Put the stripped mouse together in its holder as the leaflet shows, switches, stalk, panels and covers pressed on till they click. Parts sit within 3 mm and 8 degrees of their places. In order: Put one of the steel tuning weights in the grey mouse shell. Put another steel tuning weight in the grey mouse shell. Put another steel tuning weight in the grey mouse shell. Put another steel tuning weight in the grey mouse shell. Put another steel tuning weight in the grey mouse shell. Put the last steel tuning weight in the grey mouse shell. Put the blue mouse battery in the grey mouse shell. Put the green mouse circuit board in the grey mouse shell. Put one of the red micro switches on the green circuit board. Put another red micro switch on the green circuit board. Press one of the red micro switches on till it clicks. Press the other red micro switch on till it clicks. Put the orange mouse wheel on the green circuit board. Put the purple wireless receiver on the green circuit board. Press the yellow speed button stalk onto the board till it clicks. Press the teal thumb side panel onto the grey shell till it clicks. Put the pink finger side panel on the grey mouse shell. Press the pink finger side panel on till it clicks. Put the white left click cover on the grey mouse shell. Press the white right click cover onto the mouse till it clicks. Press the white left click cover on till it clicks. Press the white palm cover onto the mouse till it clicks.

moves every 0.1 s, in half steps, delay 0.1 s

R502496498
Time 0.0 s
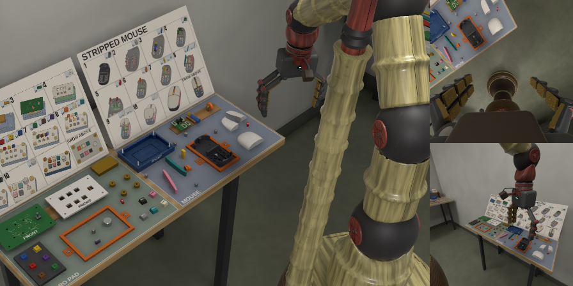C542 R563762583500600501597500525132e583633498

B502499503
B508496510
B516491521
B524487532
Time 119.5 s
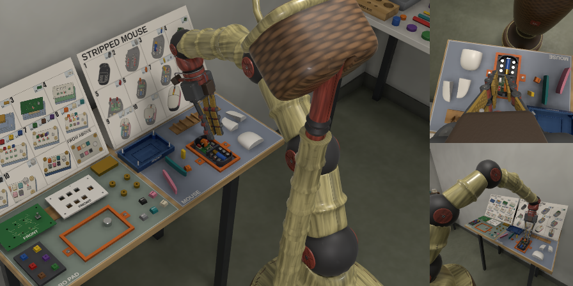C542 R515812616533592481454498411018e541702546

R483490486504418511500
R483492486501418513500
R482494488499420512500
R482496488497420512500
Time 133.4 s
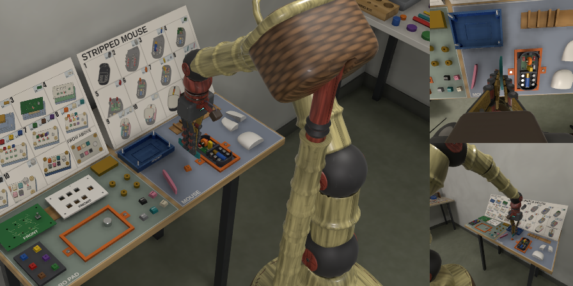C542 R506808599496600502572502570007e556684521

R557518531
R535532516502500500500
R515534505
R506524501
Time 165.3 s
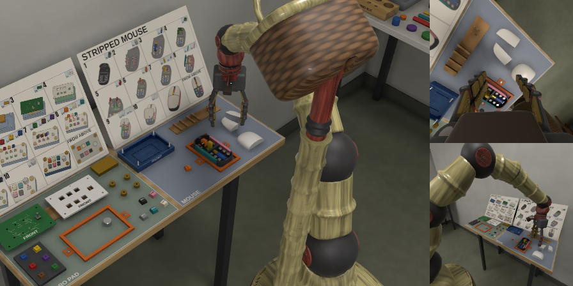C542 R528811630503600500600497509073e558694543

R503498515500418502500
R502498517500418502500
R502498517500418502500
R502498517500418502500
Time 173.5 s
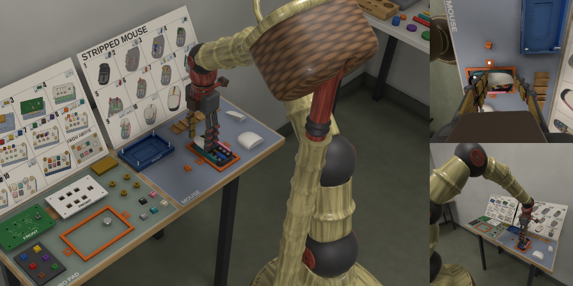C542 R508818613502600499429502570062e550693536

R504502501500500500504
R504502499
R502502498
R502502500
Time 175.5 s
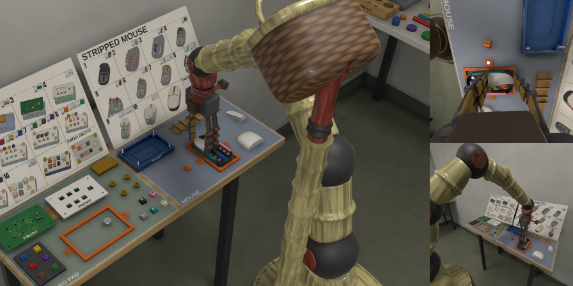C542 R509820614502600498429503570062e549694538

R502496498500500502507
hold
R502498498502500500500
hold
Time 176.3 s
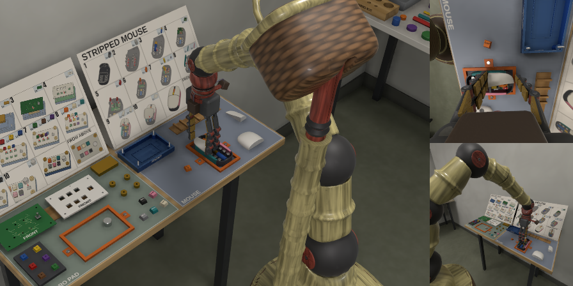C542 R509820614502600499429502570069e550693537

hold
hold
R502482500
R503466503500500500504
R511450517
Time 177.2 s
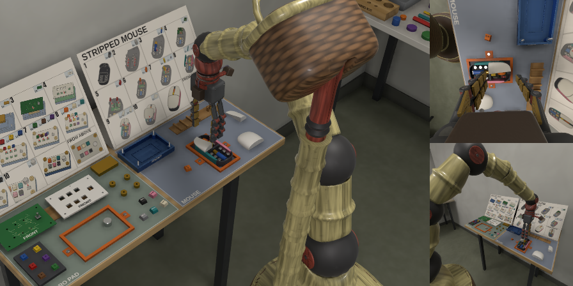C542 R514810622502600499428502570073e553693540

R564498594
R562498591502498500500
R561500589
R555506579502498500500
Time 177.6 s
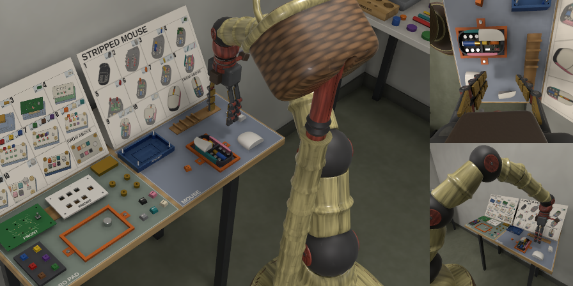C542 R527810641501600498428502569073e557700552

R546516569
R534526550
R522532531
R510528512
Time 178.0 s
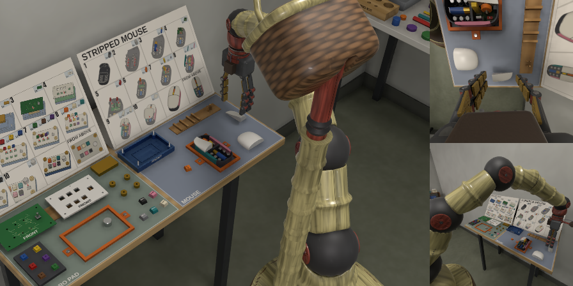C542 R535815654501600498427502568073e559707561

R502520502
hold
R499502496
hold
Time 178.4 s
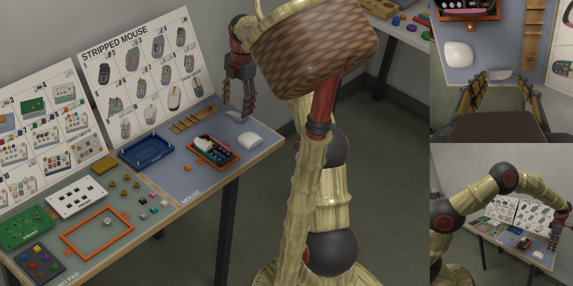C542 R536819655501600499427502569073e559708562

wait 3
R499494496
hold
hold
R498498498
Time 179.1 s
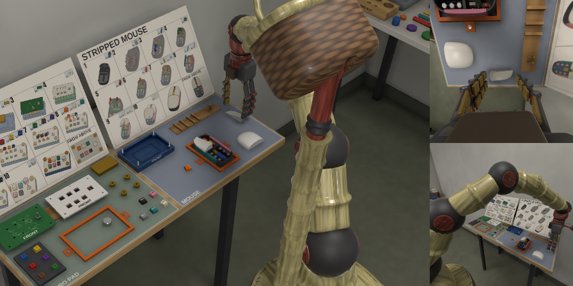C542 R536819655501600499427501569073e559708562

hold
hold
R500504498
R500514498500498500500
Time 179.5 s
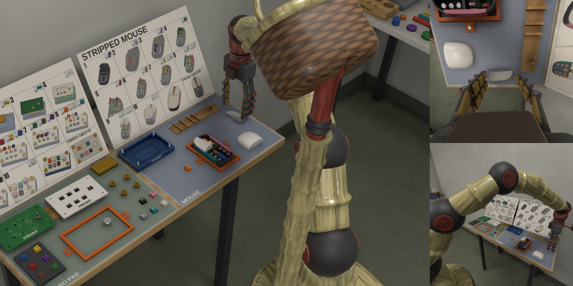C542 R536819655501600499427501569073e559708562

R501522496
R501522496
R501516496
R500508498
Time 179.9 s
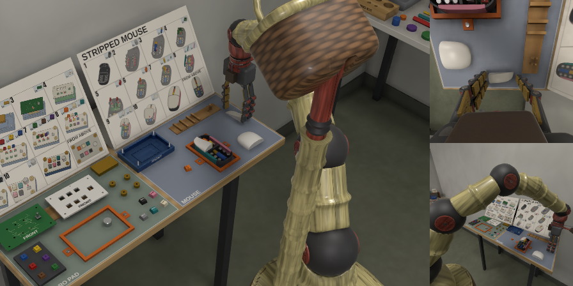C542 R536824655501600499427502568073e559710563

hold
R498498498
R498496498502500498482
hold
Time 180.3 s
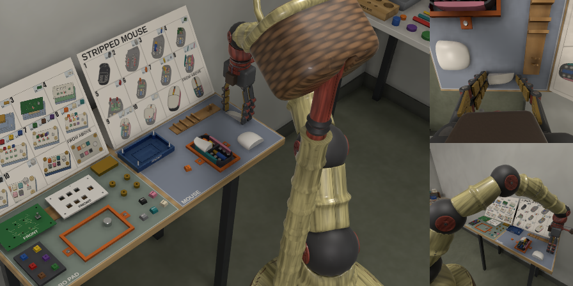C542 R536825655501600499427502568073e559710563

R501496496500500500500
hold
hold
hold
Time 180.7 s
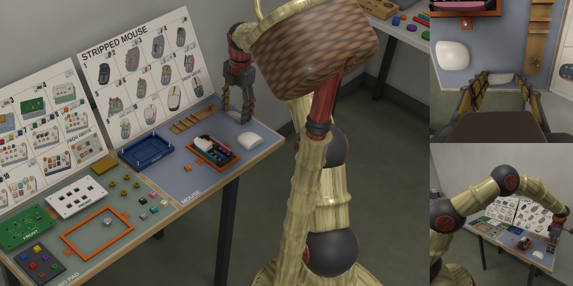C542 R536825655501600499427502568065e559710563

R498496498
hold
hold
hold
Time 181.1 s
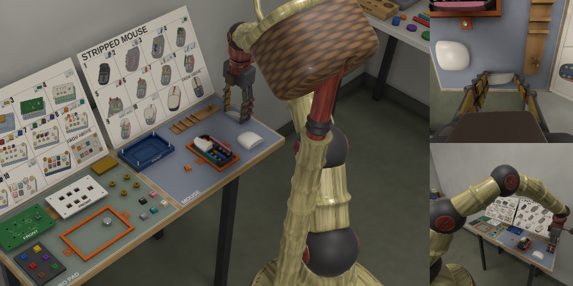C542 R536825655502600499427502568062e559710563

R500482498500500500504
R497464493
R490442481
R479434463502502500500
R464438437502504500500
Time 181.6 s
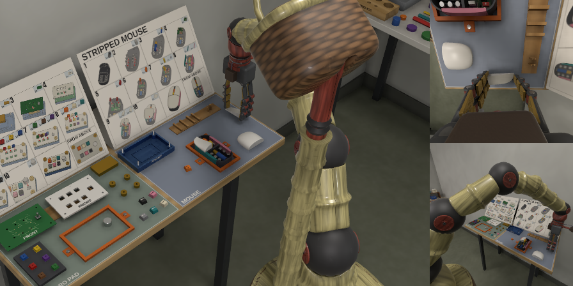C542 R535818653501600499427501568062e559705558

R453456416500504500500
R445476404498504500500
R445490404498504502500
R448496409498504502500
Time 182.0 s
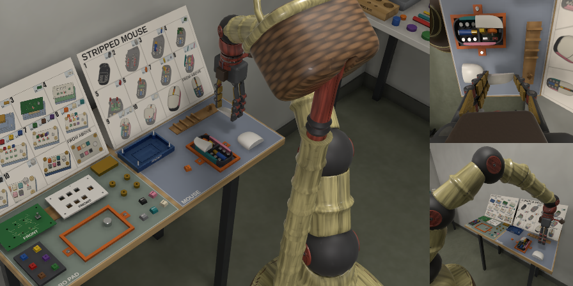C542 R525810637501600501429501570062e556695545

R454500419
R464510437498502502500
R475518456
R487524475
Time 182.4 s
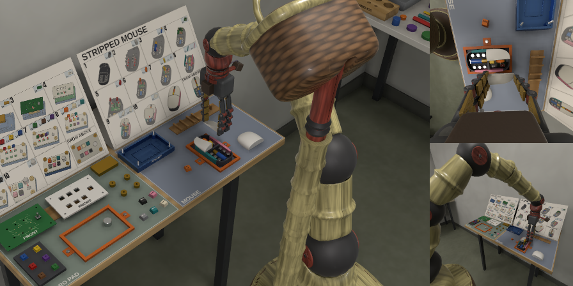C542 R516812622501600500430500572062e554692538

R496518489
R501510496
hold
hold
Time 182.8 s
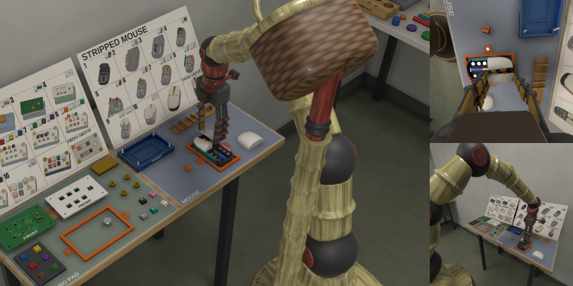C542 R515815620500600499430501572062e553693539

hold
hold
R502498500
R504498501
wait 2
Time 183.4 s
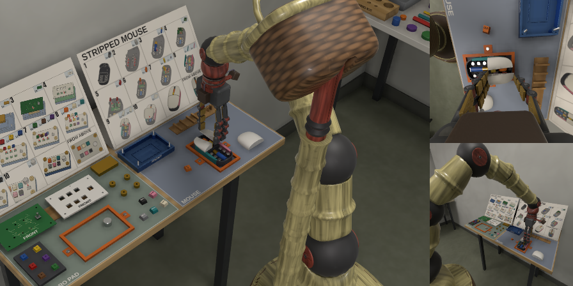C542 R515815620500600499430501572062e553693539

hold
R500508498502502500500
R500516498
R499516496
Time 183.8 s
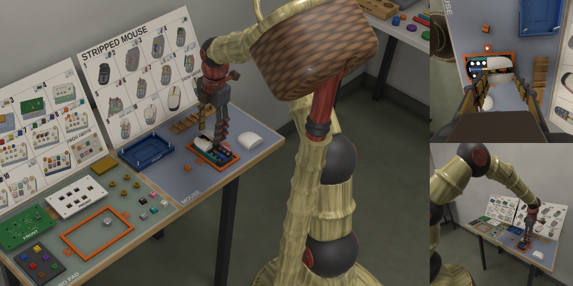C542 R515817620500600500431500572062e553693539

R498508498
R498504498
R500502498
R500500498
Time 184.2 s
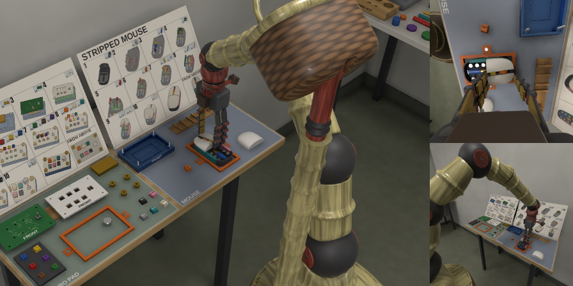C542 R515819620500600500431500572062e553694540

R500500500
R500500500
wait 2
R500504500
R500508500
R500512500
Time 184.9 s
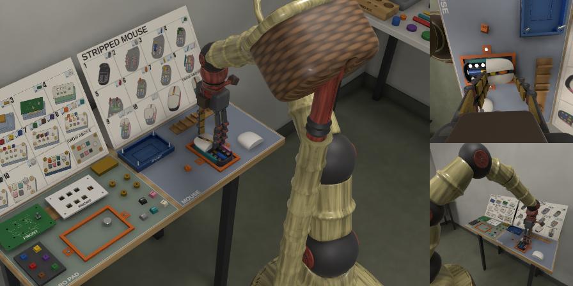C542 R515819620500600500431500572062e552694540

R500516500
R500520500
R500524500
hold
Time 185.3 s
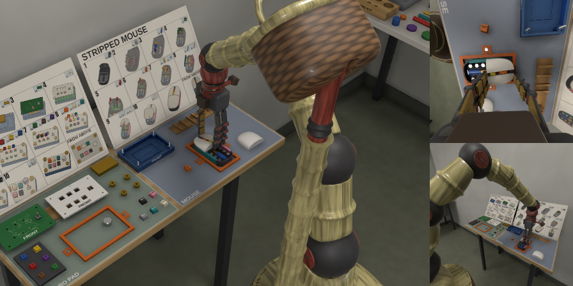C542 R515820620501600499431501572062e552695541

R500522500502498502500
hold
hold
R500526500
R500528500
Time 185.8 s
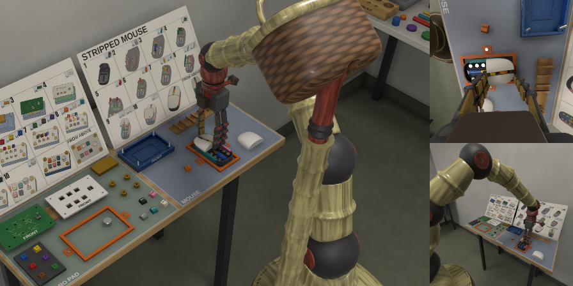C542 R515820620501600499431501572062e552695541

hold
hold
R500520500
R500514500
R500506500
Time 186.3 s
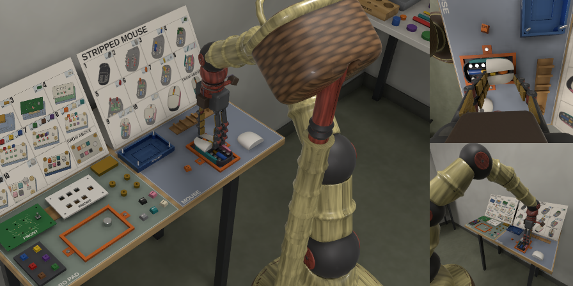C542 R515820620501600499431502572062e552695541

R500500500502500502510
R500498500502500502507
hold
hold
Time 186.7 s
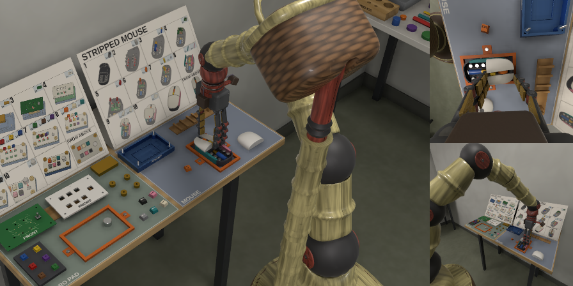C542 R515820620501600499431502572062e552695541

hold
hold
hold
hold
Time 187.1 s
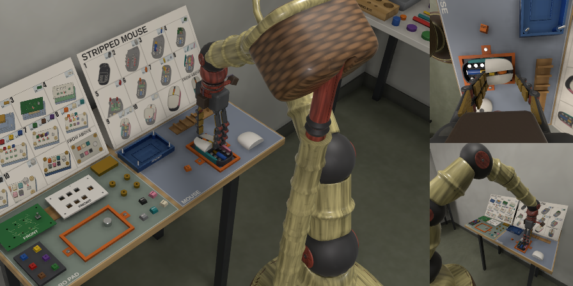C542 R515820620500600499431501572069e552694540

hold
hold
R502482498
R498466498
R487450495502498500500
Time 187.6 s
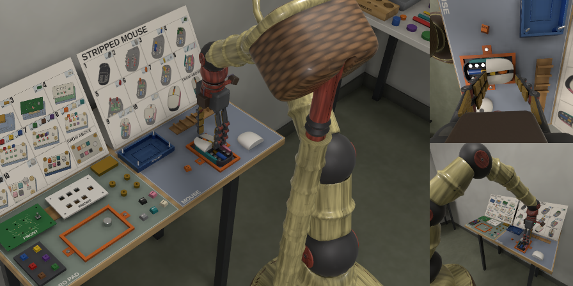C542 R515817620500600499431500572069e553693539

R472450488502498500460
R463474484502498500460
R463504484502500500460
R476524489
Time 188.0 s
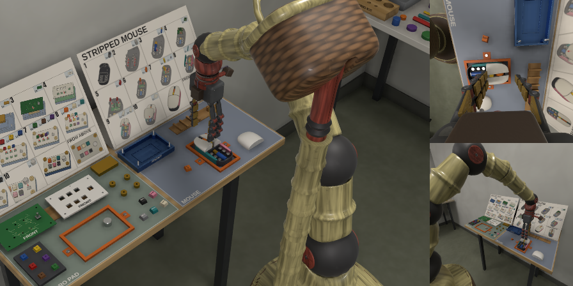C542 R508812617500600501430499571063e551692536

R491520496502500500461
R502510498
hold
R502496498
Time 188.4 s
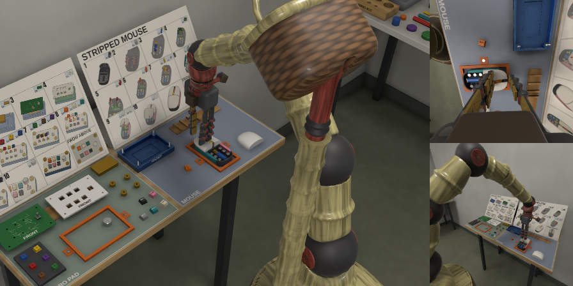C542 R507815617500600501430499571028e550692536

hold
hold
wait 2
R494498490
R484498480
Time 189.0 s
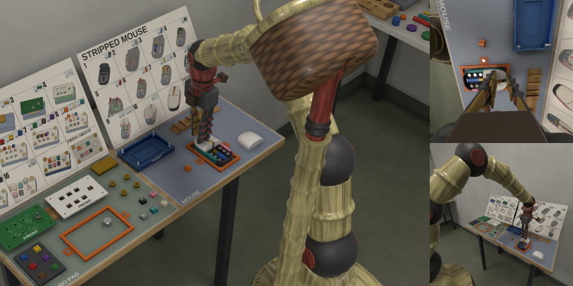C542 R507815617500600501430499571024e550692536

R479498475
R480498477
R489502485
R495506493
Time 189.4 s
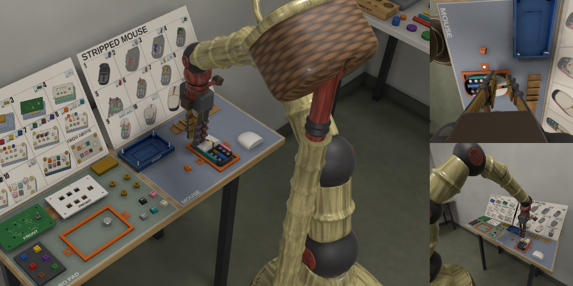C542 R502816613500600502430499571024e548692534

R502508498
R502508498
R502510498
R502514498
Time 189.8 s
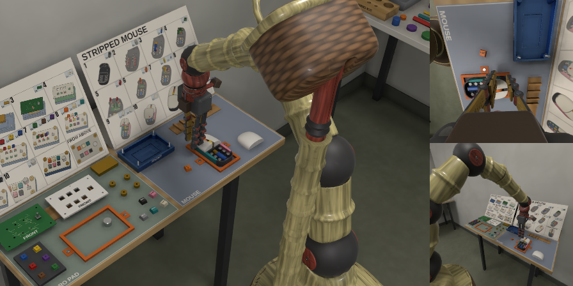C542 R502817612500600502430499571024e548692535

R502516498
R502520498
R502524498
R504526499497498503500
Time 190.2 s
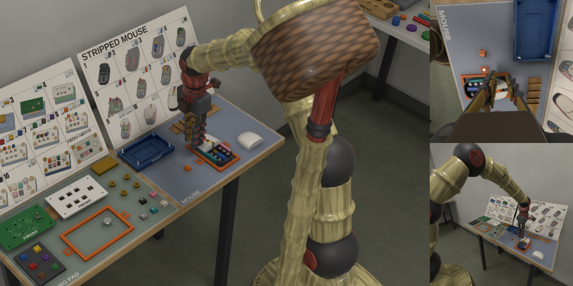C542 R502817612501600502430499571024e547693535

hold
hold
R502520498
R502514498
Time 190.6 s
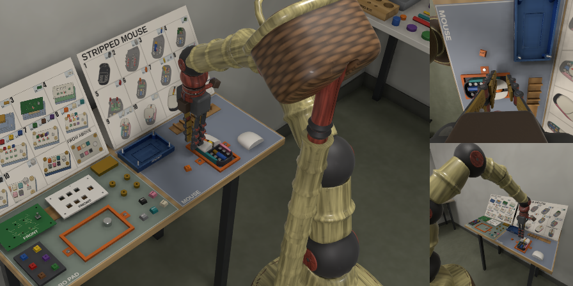C542 R502817612502600501430500571024e547693536

R502508498
R504502499
R504498499
R504490499501500504500
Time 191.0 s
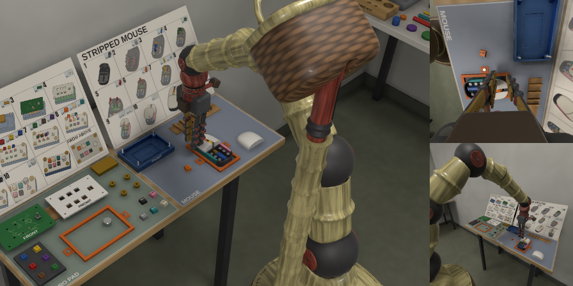C542 R502817612501600501430500571024e548693535

R506478499502506502500
R516464501502514502540
R541464509502534502540
R566472516500556502540
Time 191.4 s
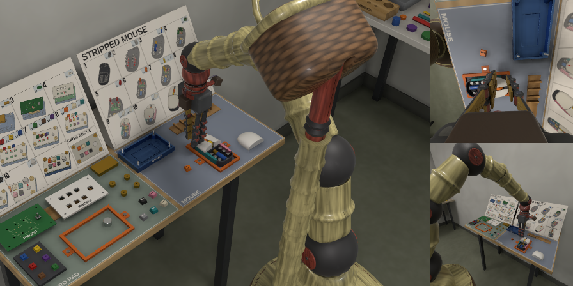C542 R504813613500600501434499576024e551690533

R579486521498574500540
R581494524500580500540
R577498523500582500540
R575498520500582500535
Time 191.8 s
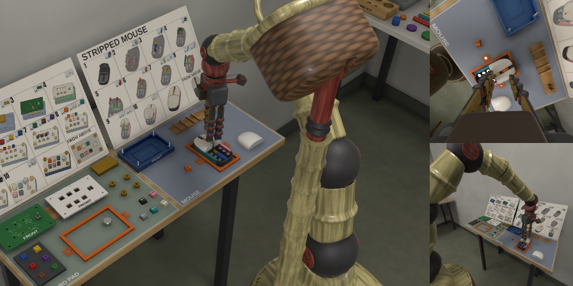C542 R519811617499600501480499598048e558689533

R574498518500582500500
R576500518500582498500
R577504521500582498500
R575510522500578498500
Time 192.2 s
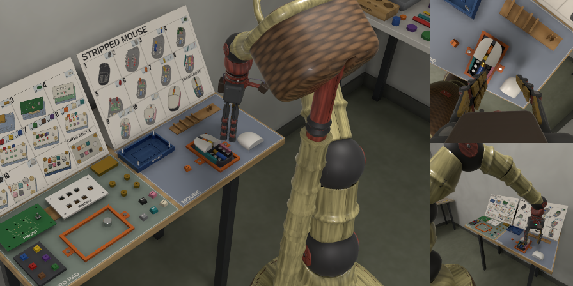C542 R534811621499600501536499593078e563688535

R564522518500564500500
R546530512500548500500
R525532505500528498500
R508524500500512498500
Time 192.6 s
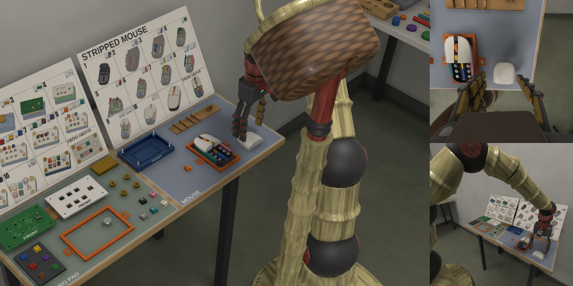C542 R546816625499600500571500570078e566691539

R500510498502504498500
hold
hold
hold
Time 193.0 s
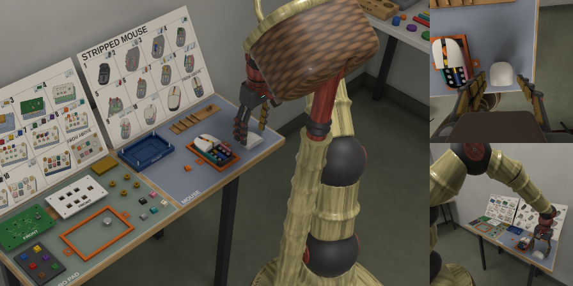C542 R546819625500600501574499568078e566691539

R500498498
hold
R500500498
R500506498
R500516498
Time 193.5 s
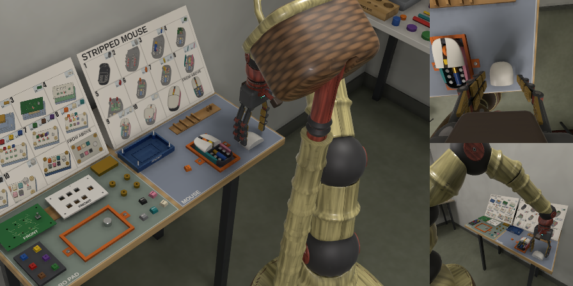C542 R546820625500600501573499568078e566691539

R498522498
R498522498
R500516498
R500508498
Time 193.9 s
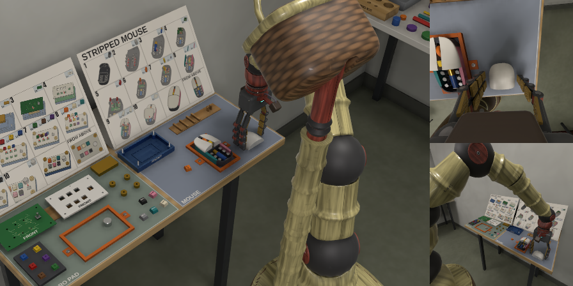C542 R546824625500600501573499568078e566693542

R500502498
hold
R501498496500500500482
hold
R500496498
